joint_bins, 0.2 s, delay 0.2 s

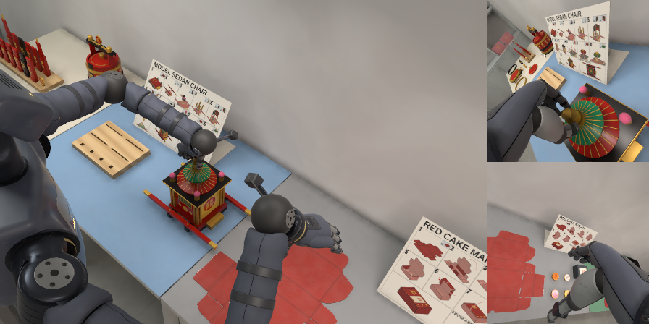R joints 74 59 -46 111 66 -94 40, 540 -300 550, 0 0 -100, 100 0 0, 96, tips 15 -12 123, 21 106 124, 4 106 125, -13 107 122, -28 104 102. L joints 71 36 -93 90 53 -108 145, 532 269 258, 0 1 -100, 0 -100 -1, 13, tips 15 -27 125, 15 -67 126, 6 -43 74, -10 -40 66, -21 -39 60. Torso joints 921. Camera 160 -680 1353, 34 59 -73, 89 -45 6

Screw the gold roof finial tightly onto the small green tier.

128 128 128 128 128 128 128 255 128 128 128 128 128 128 128 128 128 128 128 128 128 128 128 137 151 110 158 100 173 71 0 128 131 129 128 124 129 128 128 127 128 128 127 129 128 128 127
